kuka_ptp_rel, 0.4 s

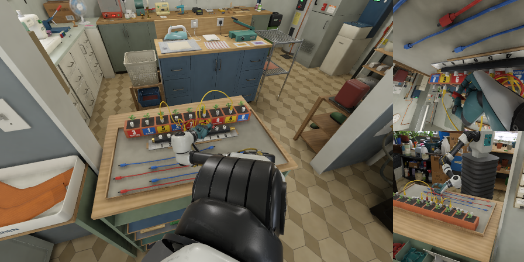R joints -19 44 90 -22 -93 -47, 194 -666 137, -40 -89 23, 24 -34 -91, 2, tips 17 34 106, 18 57 108, 7 45 63, -11 43 55, -22 42 50. Torso joints 438. Base. Head -66 45. Camera 23 -81 704, 28 -64 -71, -92 -40 0

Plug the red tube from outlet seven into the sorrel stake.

PTP_REL {A1 -5.50, A2 1.44, A3 3.84, A4 -9.32, A5 9.38, A6 22.54}
GRIP(0.4)
